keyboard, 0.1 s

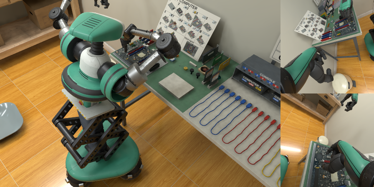R -110 1026 1328, 1 100 0, -33 0 94, 20, tips 14 22 124, 16 71 126, 6 43 74, -10 40 66, -21 39 60. L -277 939 1675, 0 100 0, -94 0 34, 22, tips 17 -21 106, 17 -72 108, 6 -44 74, -10 -41 66, -21 -39 59. Base. Camera 1964, -1 74 67, 100 1 0

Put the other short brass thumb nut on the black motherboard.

R> d8 r8 s2 L> d3 r8 s4
